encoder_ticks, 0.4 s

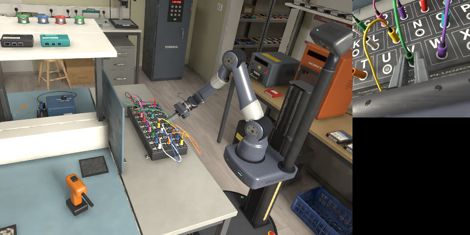R joints 68 43 102 -95 -50 45, 392 -368 74, 82 0 -57, -1 -100 -1, 12. Torso joints 471. Base. Camera 996 852 924, -40 -75 -52, -91 41 12
2822,2536,3207,962,1479,2560,12,471,0,0,2048

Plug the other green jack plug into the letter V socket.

2824,2535,3208,963,1475,2560,26,471,0,0,2048
